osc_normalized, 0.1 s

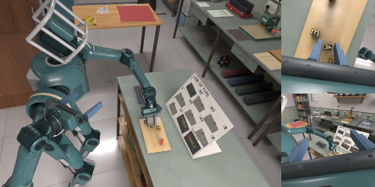R 232 -291 525, 54 84 -7, 83 -52 22, 110. L 525 0 36, 18 -40 -90, -92 -39 -1, 31. Base. Camera 388 -794 1083, 4 71 -71, 100 4 9

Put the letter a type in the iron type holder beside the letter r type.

[0.000, 0.000, 0.000, 0.000, 0.000, 0.000, -1.00, 0.000, 0.000, 0.000, 0.000, 0.000, 0.000, 1.00, 0.000, 0.000, 0.000]
